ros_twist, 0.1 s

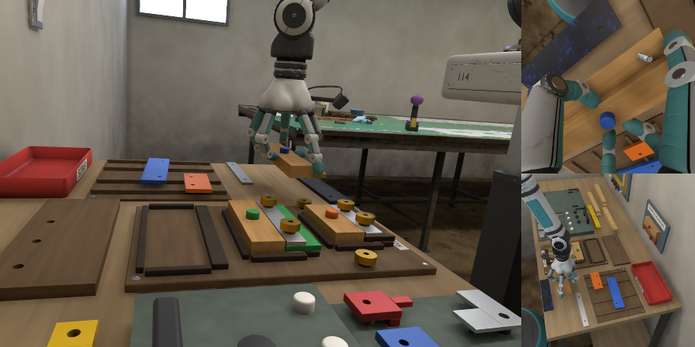R 452 -149 57, -1 0 -100, 100 2 -1, 40, tips 0 -29 133, 98 -32 140, 15 23 133, -15 23 132, -101 -33 139. Base. Camera 672 543 195, -24 -94 -23, -97 23 8

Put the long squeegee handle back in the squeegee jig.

twist: {linear: {x: 0.142, y: 0.149, z: 0.000}, angular: {x: 0.02, y: 0.08, z: 0.00}}
gripper: {position: 0.025}
thumb: {thumb_x: 0.000, thumb_y: 0.000, thumb_z: 0.000}
index: {index_x: 0.000, index_y: 0.000, index_z: 0.000}
middle: {middle_x: 0.011, middle_y: -0.003, middle_z: 0.005}
ring: {ring_x: 0.000, ring_y: 0.000, ring_z: 0.000}
little: {little_x: 0.000, little_y: 0.000, little_z: 0.000}
cmd_vel: {linear: {x: 0.000, y: 0.000}, angular: {z: 0.00}}
